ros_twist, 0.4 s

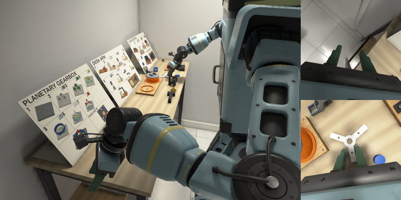R 387 -599 32, 42 -15 -90, -36 -93 -1, 25. L 409 477 123, 42 24 -87, 48 -88 -1, 50. Base. Camera 160 769 576, 23 -84 -49, -96 -27 0

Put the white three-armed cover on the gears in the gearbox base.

right_twist: {linear: {x: 0.005, y: -0.001, z: -0.037}, angular: {x: 0.00, y: 0.00, z: 0.00}}
right_gripper: {position: 0.025}
left_twist: {linear: {x: 0.000, y: 0.000, z: 0.000}, angular: {x: 0.00, y: 0.00, z: 0.00}}
left_gripper: {position: 0.050}
cmd_vel: {linear: {x: 0.000, y: 0.000}, angular: {z: 0.000}}
